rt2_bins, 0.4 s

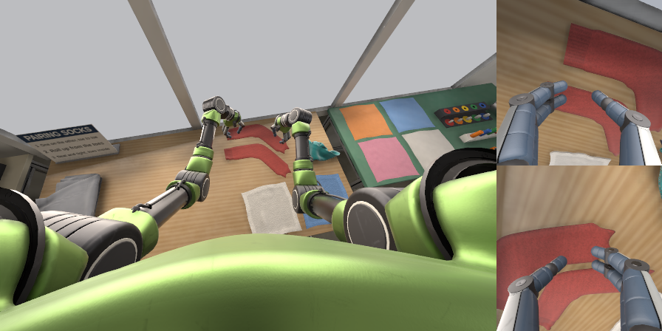R 600 -224 867, -1 0 -100, -78 -63 1, 36, tips 0 -27 146, 12 26 147, -12 26 147. L 633 27 894, -1 0 -100, 30 -95 -1, 36, tips 0 27 146, 12 -26 147, -12 -26 147. Base. Head -5 66. Camera 94 -6 1656, 40 -4 -91, -9 -100 0

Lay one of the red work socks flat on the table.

0 129 127 104 128 128 128 182 128 128 128 128 128 128 128 128 128 159 119 84 128 128 132 182 128 128 128 128 128 128 128 128 128 128 128 128 128 128
